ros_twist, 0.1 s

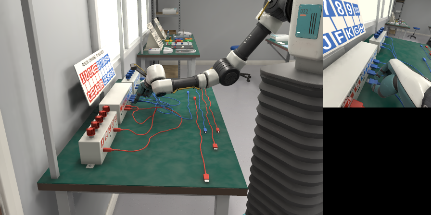R 480 -574 53, 41 -30 -86, -51 -86 5, 5, tips 15 32 124, 17 58 126, 7 45 63, -10 43 56, -22 42 51. Base. Camera 953 681 507, -41 -84 -35, -90 44 -1

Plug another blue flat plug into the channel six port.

twist: {linear: {x: 0.000, y: 0.000, z: 0.000}, angular: {x: 0.00, y: 0.00, z: 0.00}}
gripper: {position: 0.000}
thumb: {thumb_x: 0.000, thumb_y: 0.000, thumb_z: 0.000}
index: {index_x: 0.000, index_y: 0.000, index_z: 0.000}
middle: {middle_x: 0.000, middle_y: 0.000, middle_z: 0.000}
ring: {ring_x: 0.000, ring_y: 0.000, ring_z: 0.000}
little: {little_x: 0.000, little_y: 0.000, little_z: 0.000}
cmd_vel: {linear: {x: 0.000, y: 0.000}, angular: {z: 0.00}}
